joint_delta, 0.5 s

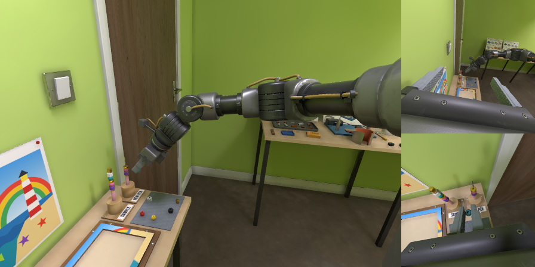R joints 72 37 -83 69 -40 -10 -96, 742 -269 143, 56 31 -77, 48 -88 0, 14. L joints 63 45 -23 123 -64 0 -89, 536 147 503, 45 -86 -24, -89 -44 -9, 110. Torso joints 789. Camera 180 79 524, 59 -71 -37, -76 -65 2

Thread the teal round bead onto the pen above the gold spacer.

R570407489309456586459486 L501500500500500500501500
